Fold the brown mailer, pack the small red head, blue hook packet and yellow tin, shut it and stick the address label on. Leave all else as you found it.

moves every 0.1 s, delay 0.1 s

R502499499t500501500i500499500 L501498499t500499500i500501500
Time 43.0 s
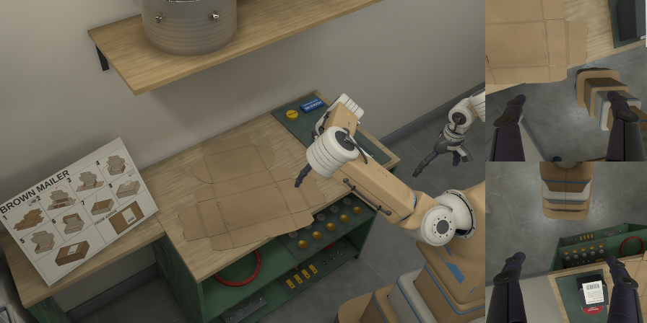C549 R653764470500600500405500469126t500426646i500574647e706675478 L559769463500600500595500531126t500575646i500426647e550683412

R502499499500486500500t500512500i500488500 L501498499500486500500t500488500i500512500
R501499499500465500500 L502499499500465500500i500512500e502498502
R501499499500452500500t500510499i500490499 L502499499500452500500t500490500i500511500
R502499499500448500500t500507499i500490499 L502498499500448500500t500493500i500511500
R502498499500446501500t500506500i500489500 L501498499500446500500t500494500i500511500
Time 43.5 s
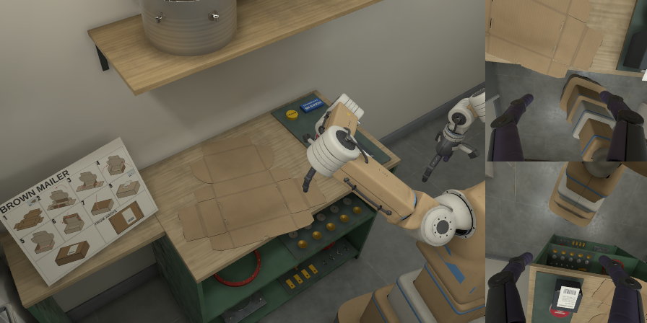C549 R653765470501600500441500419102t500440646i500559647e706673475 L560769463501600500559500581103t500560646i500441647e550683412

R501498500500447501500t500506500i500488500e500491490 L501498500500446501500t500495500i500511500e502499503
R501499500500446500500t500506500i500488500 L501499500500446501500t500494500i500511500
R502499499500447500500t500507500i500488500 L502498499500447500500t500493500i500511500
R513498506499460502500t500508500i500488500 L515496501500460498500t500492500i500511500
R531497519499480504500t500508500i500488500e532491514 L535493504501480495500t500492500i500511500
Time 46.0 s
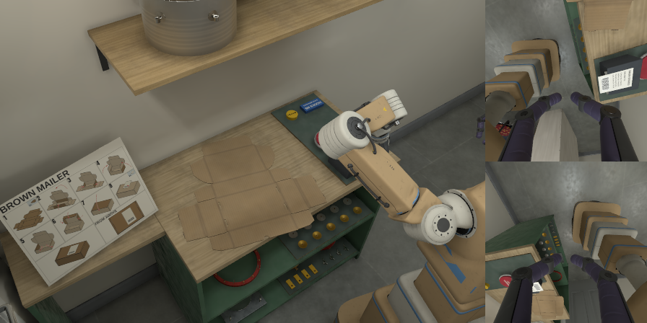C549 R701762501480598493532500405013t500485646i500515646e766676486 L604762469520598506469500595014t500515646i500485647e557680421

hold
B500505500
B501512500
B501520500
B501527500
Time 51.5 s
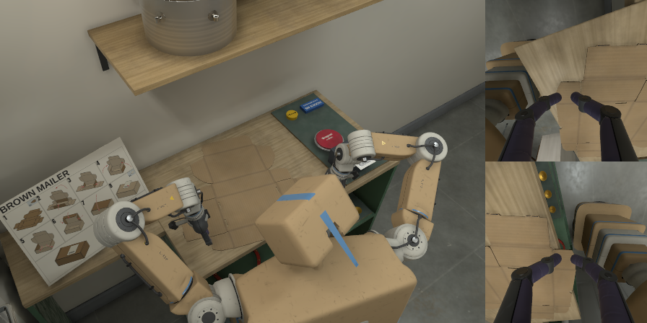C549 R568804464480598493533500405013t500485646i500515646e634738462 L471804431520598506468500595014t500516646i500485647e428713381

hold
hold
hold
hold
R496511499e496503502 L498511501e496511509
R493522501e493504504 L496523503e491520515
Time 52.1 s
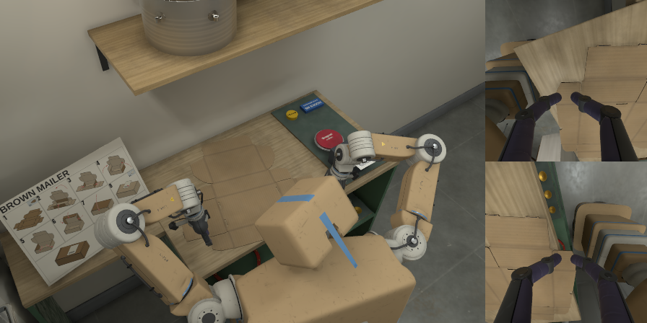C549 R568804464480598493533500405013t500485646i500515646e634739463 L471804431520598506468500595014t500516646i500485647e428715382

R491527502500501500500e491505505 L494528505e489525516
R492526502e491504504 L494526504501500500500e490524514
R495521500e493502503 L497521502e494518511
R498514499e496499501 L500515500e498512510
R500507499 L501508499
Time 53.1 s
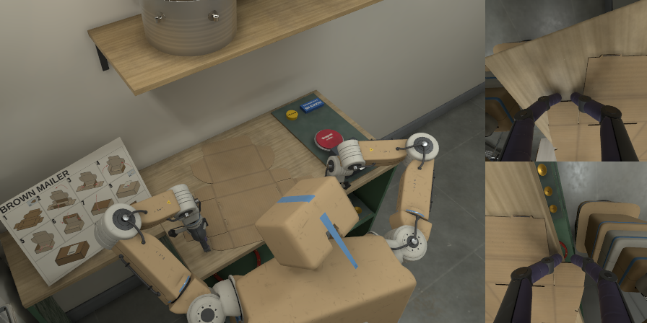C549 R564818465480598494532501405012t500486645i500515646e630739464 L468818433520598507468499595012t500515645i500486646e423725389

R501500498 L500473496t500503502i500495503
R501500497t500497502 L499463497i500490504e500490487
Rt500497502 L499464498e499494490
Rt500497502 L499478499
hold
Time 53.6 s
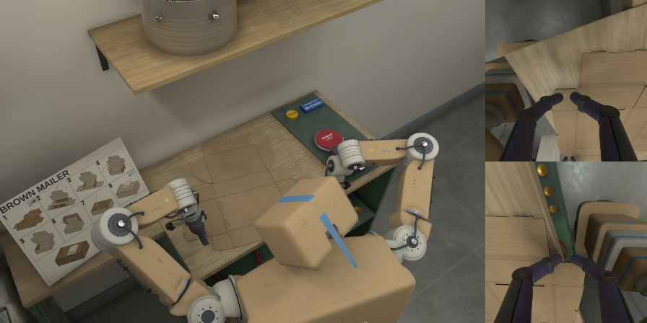C549 R564818465480598494532501405013t500485646i500515646e630739464 L468805433520598507468499595011t500515646i500487646e423721383

Rt500497501
R500499499500500500500 L500499499500500500500
hold
Rt500497501
Rt500497501
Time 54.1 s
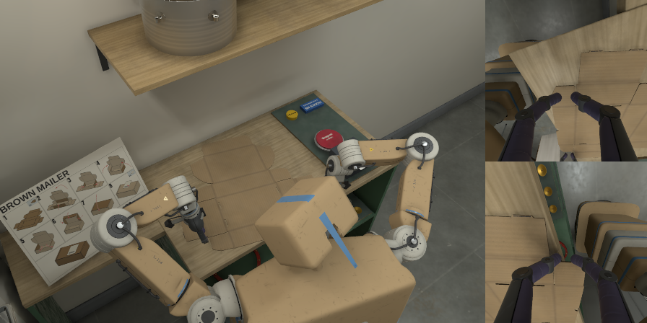C549 R564817465480598494532501405014t500484647i500515646e630739464 L467804433520598507468500595014t500516646i500485646e423720383

hold
hold
R501500499 L501498499
Rt500498500 L502497500
R501501499
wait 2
L500499499
Rt500499501 L499498499
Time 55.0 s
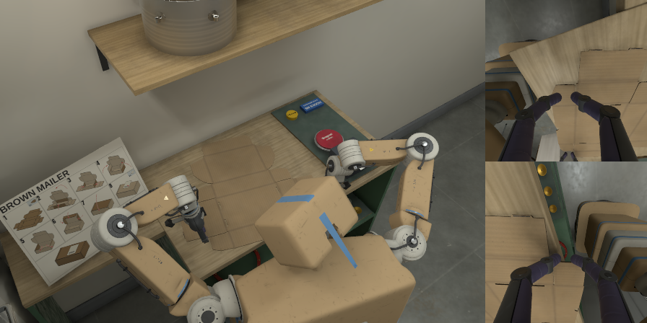C549 R564818465480598494532501405014t500484646i500515646e631739464 L468803433520598507468500595014t500516646i500485646e424720383

L495497499500499501500
L490496499501497502500
L484494499502496502500e499495491
L479492498502494502500e498493486
L475490497502492503500e497494483
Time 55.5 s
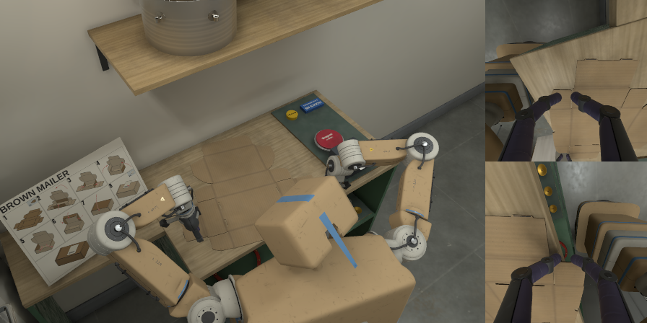C549 R564818465480598494532501405014t500484646i500515646e631739464 L462801433517598510464497593014t500516646i500485646e423719380

L471489496503491503500e497495480
L467488494504490503500e496494475
L464487491504489502500e496495472
L462486488504487502500e495496469
L461486486504486501500e495499467
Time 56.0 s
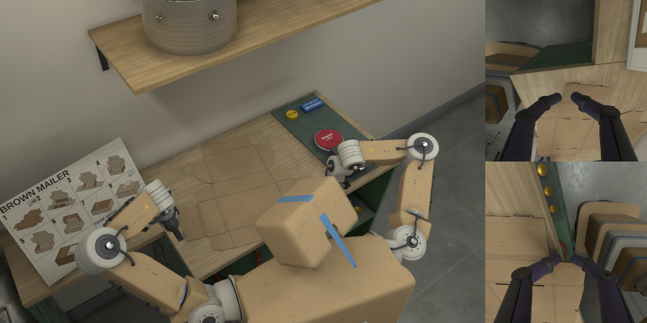C549 R564818465480598494532501405014t500484646i500515646e631739464 L445796430512598518447491584014t500516646i500485646e420716367

L462487483505486500500e495502465
L465490481505486498500e495506463
Rt500500501 L468492479505486496500e494510463
L471496478506487494500e494515463
L476500478506488493500e494519465
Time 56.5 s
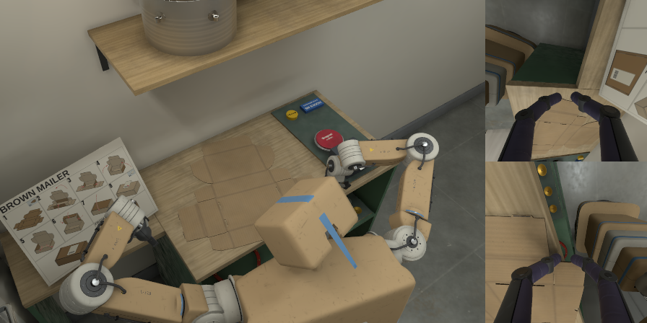C549 R564818465480598494532501405014t500484646i500515646e631739464 L425791421510595530427487567014t500516646i500485646e417719346

Rt500499500 L482505479505489491500e493524468
L490508483505491490500e493527474
L497511488506494489500e492531478
L504514492506496488500
L511516497505499487500
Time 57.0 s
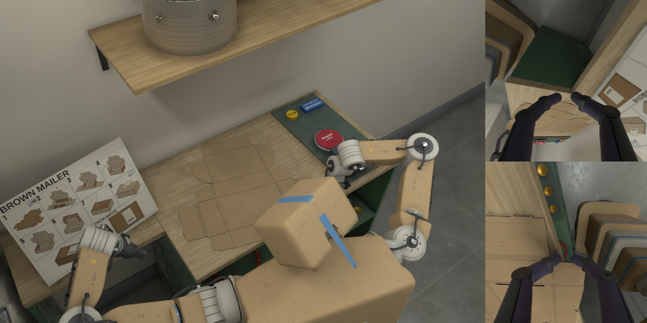C549 R564818465480598494531501405014t500484646i500515646e631739464 L419795413522588543416495554014t500516646i500485646e412733329

L518517503504502487500e489538499
L524515507504504488500e489539506
L529513511504507489500e489537512
L533511514503510490500e489531520
L535508515503512492500
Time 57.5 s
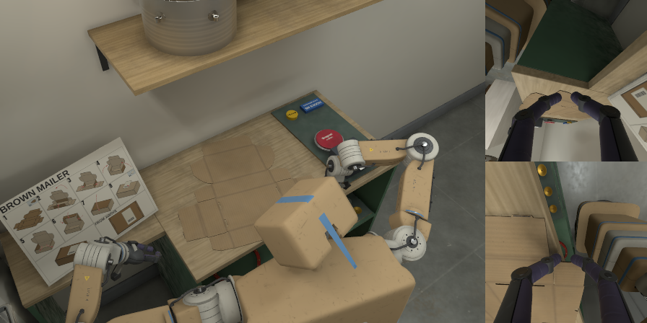C549 R564818465480598494531501405014t500484646i500515646e631740464 L433804418547575546422511562014t500516646i500485646e406756331

Rt500500501 L537505515502513494500e491521528
L537503514501514497500e492518533
L535502513501516500500e493507536
L532500510500516502500e496496535
Rt500499500 L528499507500515504500e498491533
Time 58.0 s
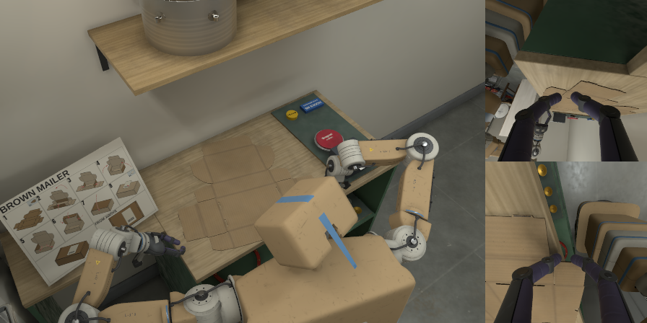C549 R564818465480598494531501405013t500485646i500515646e631739464 L451806425561572532442513580014t500516646i500485646e403761347

Rt500499500 L523499504499514506500e500488532
L518499503498513508500e501483532
L511499501498512510500e503478528
L506499500498510512500e505473524
L501498499498508512500e507474521
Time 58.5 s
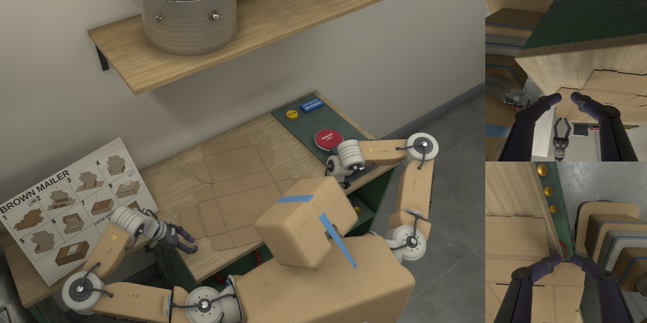C549 R564818465480598494531501405013t500485646i500515646e631739464 L459807426554582517460508591014t500516646i500485646e404751362

L497497498498507512500e508473517
L493496497498506513500e509472514
L490496496498504513500e510472511
L488495496498503512500e510474508
L487494497498502511500e510476506
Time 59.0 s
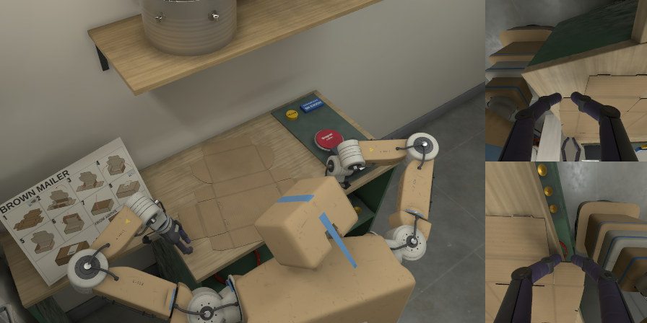C549 R564818465480598494532501405014t500484646i500515646e631739464 L455806425538592509467504594014t500516646i500485646e407740367

L487494497499501510500e510479505
L488494497499501509500e508482503
L490494497499500507500e508485503
L492495497499500506500e507488502
L493495498499500505500e505490502
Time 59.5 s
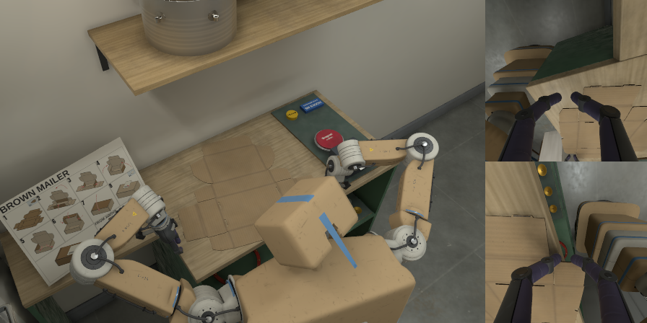C549 R564818465480598494532501405014t500484646i500515646e631739464 L448804424524597507468501595014t500516646i500485646e412730367

L496496498e504493502
L499498499500500502500
L500499499
hold
hold
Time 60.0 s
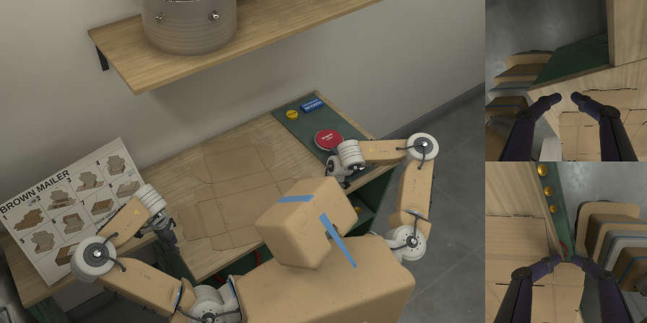C549 R564818465480598494532501405014t500484646i500515646e631739464 L446803423519598506469500595014t500516646i500485646e413727367

L517504506
L534510514
L542513518
L541515517
L536521514501499499500
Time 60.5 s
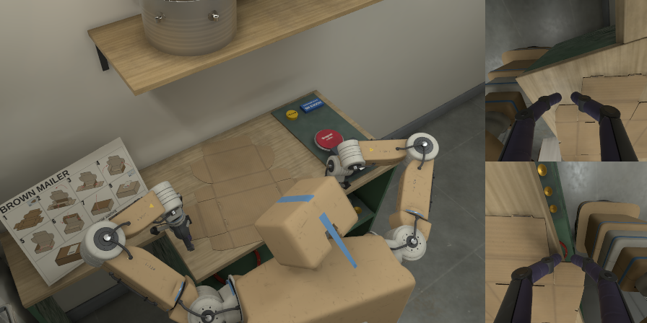C549 R564818465480598494532501405013t500485646i500515646e631739464 L461809430519598506469500595014t500516646i500485646e418726381

L530525511e511509530
L518520506e507507519
R500501498 L508511502
R498501497 L505504500
R496501497 L505501500
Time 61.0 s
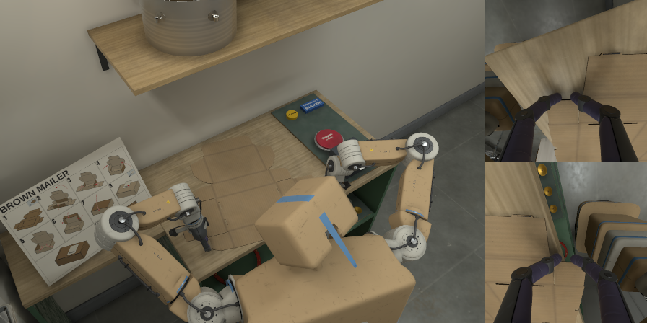C549 R563818465480598494531501405013t500485646i500515646e630739464 L469817433519598507468500595013t500515646i500485646e422728390

R494501497 L507501501t500501500
R493501496 L507501502
L505501501
R497499497499499500500t500498501 L504499500
R497497497 L504497500t500502501
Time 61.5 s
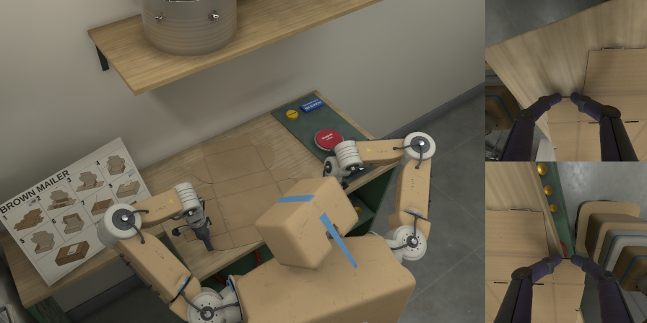C549 R562818465481598494531501405012t500485646i500515646e628739465 L471818434519598507467500595012t500515645i500486646e423728391

R496495497t500498501 L504494500i500499501
R496492497t500498501 L505492500t500502501
R496491497i500501501 L505491501
R495491497t500498501 L505491501t500502501i500498501
R495491498 L506492501
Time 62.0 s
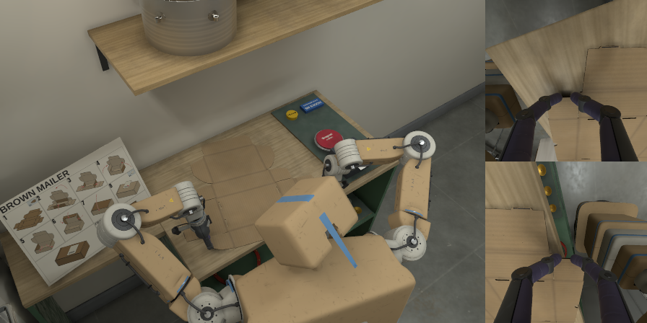C549 R562815464481598494531500405013t500484646i500514646e628738464 L471815434519598507467500595012t500515646i500486646e423727390

R494491497 L506492501
R493490497 L507491502t500503501i500497501
R491488496e494488497 L509488503
R488485495i500502501e493484496 L512485504
R483483493e488485497 L517484505
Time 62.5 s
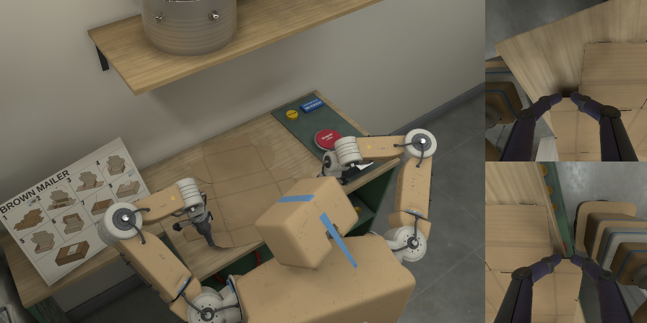C549 R560810464482598494531500405013t500484646i500514646e627734463 L472810434519598507467500594012t500515646i500486646e424725390

R479483492t500498501 L521483506i500497501
R474485490 L526485508t500503502i500496502
R473489490i500503501 L527490509t500503502
R481496492 L518496506
R491502496 L508502502t500504502i500496502
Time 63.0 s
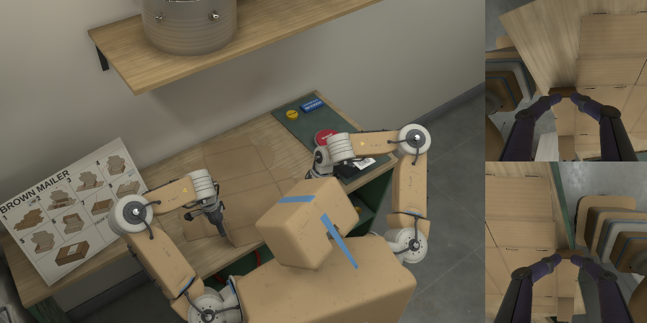C549 R550801461481598494531500405013t500485646i500515646e619727462 L483801438519598507468499595012t500515646i500486646e431719393

hold
R499504498 Li500496502
L501504499t500505502
R498504498 L503504500
R487503494t500497502i500502502 L514503504
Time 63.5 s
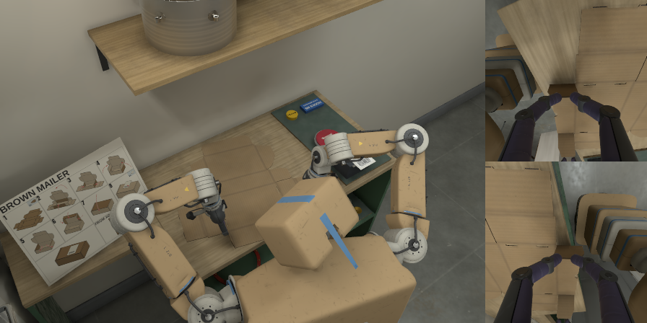C549 R549801460480598494531500405013t500485646i500515646e617726462 L483801438520598507468500595012t500514646i500485646e432719394

R475503490 L526503507t500506502
R471510489 L529510509e522502521
R473517490 L527516508i500495502e521505521
R478522491t500497501 L523522507t500505502i500496502e518510521
R479520490i500499499 L522520505i500502499
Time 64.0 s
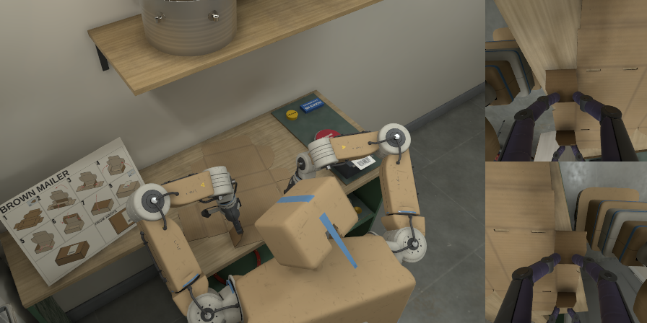C549 R537805457481598493532500405017t500483647i500517648e606727463 L496805443520598506468500595021t500519647i500482648e441720401

R485520492i500498499 L516520503t500498499
R490518495t500500499 L511519502t500496498i500503498
R494515497t500501499 L507515501t500495498
R497511497t500501499 L505511500i500502499
R499505498t500501499 Lt500496499i500501500
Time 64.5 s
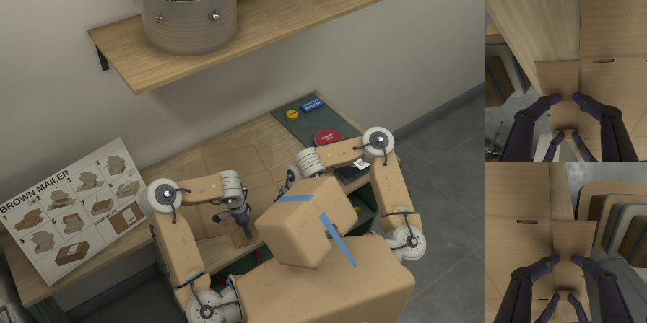C549 R531815454481598493532500405015t500483646i500515647e597733464 L502815445520598507468500595016t500518647i500485646e446725409

R499501498t500501500 L502499499t500495498i500503500
R497484499500500501500t500502500e500489495 L503482501t500491496i500509497
R495466502501500501500t500503499i500496499 L502465505502501500500t500486494i500515494
R501464517502500501500t500501500i500501500 L489464513t500491496i500511495
R508477533502500500500i500501500 L474477521502500501500t500497500i500504499
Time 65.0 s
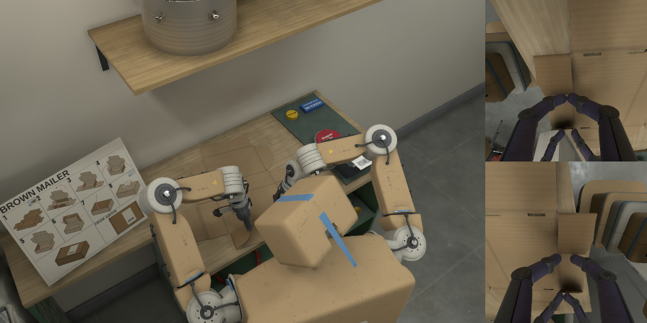C549 R529806455480598495532502405012t500485645i500513646e597729462 L502806446520598508469498595000t500508643i500495642e447722407

R511488545502500501500 L464488529t500507503i500490504
R512495548502500501500 L461495530502500501500t500507503
R515503546502500501500 L460503528503500501500e494505500
R517508544503500500500 L459509525e494508502
R519511544503500500500 L458512524502500501500
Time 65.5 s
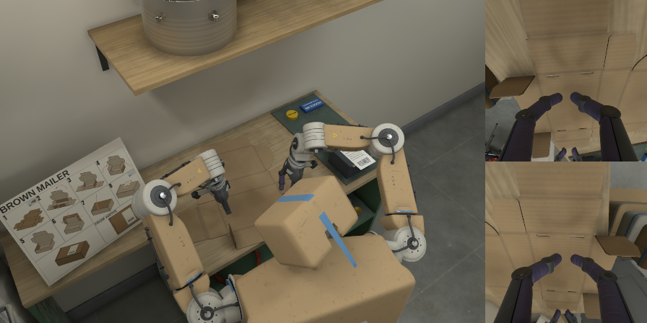C549 R536804479478598497532504405013t500485646i500515646e602727462 L483803462519598511468495595012t500515646i500486646e444721405

R518513544503500501500 L459513523503500501500
R518514545503501501500 L459513524503499502500
R518513544503501501500 L459512524503499502500
R519513543503500500500 L459512523503500501500e500524514
R517511540503500500500 L462512521e502527516
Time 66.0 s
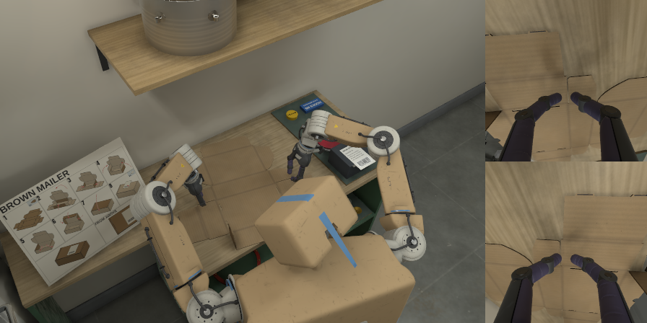C549 R546811504477597501531508405013t500485646i500515646e603733465 L460811475517597515468491594013t500515646i500485646e442728408

R510506524 L477508513502500501500
R503501507 L493501504
R501499499
L501498498
hold
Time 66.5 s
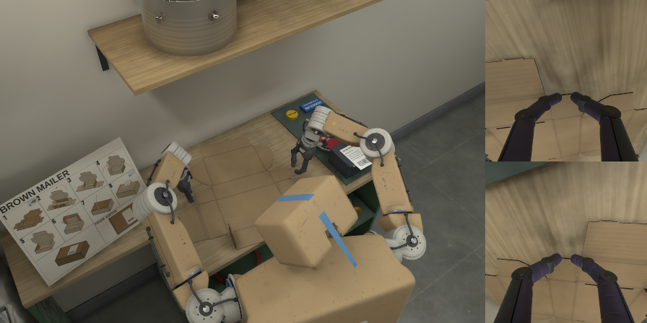C549 R549813513477597503532510406013t500485646i500515646e599736466 L452813480517597517469489594013t500515646i500485646e441734411

hold
R500500497 L501500498
hold
R501500497
L501499498
hold
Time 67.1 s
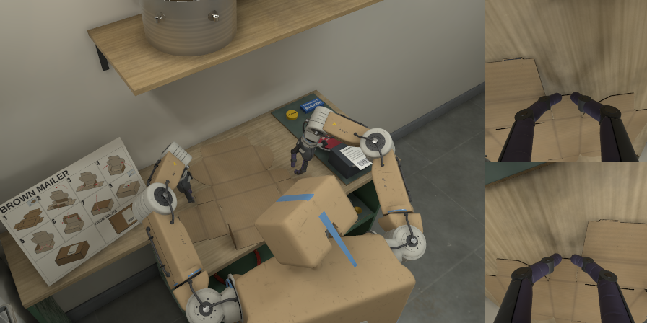C549 R549814512477597503531510406013t500485646i500515646e600736466 L452814480517597517469489594013t500515646i500485646e441734411

hold
R498507497500499500500 L503507494500498500500
R495514496500497500500 L506514490500497500500
R494511496 L506511493
R495503497 L506503498
